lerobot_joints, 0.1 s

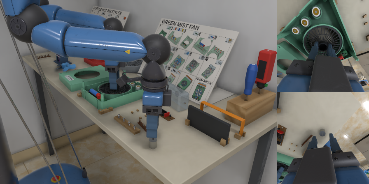R joints 31 -4 91 0 -87 0, 356 -383 65, 0 0 -100, -52 -86 0, 44. L joints -40 4 80 0 -84 9, 365 -22 54, 0 0 -100, -52 -86 0, 32. Torso joints 805. Base. Camera 85 -911 451, 36 83 -42, 92 -40 0
{"right_j1.pos": 31.4, "right_j2.pos": -4.4, "right_j3.pos": 90.9, "right_j4.pos": 0.2, "right_j5.pos": -86.6, "right_j6.pos": -0.3, "right_grip.pos": 46, "left_j1.pos": -39.7, "left_j2.pos": 3.7, "left_j3.pos": 79.9, "left_j4.pos": 0.2, "left_j5.pos": -83.7, "left_j6.pos": 8.5, "left_grip.pos": 34, "t1.pos": 805.2, "forward.pos": 0.0, "left.pos": 0.0, "turn_left.pos": 0.0}

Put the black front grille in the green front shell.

{"right_j1.pos": 31.4, "right_j2.pos": -4.4, "right_j3.pos": 90.9, "right_j4.pos": 0.2, "right_j5.pos": -86.6, "right_j6.pos": -0.3, "right_grip.pos": 46, "left_j1.pos": -39.7, "left_j2.pos": 4.1, "left_j3.pos": 77.4, "left_j4.pos": 0.2, "left_j5.pos": -81.7, "left_j6.pos": 8.5, "left_grip.pos": 24, "t1.pos": 805.2, "forward.pos": 0.1, "left.pos": 0.0, "turn_left.pos": 0.0}
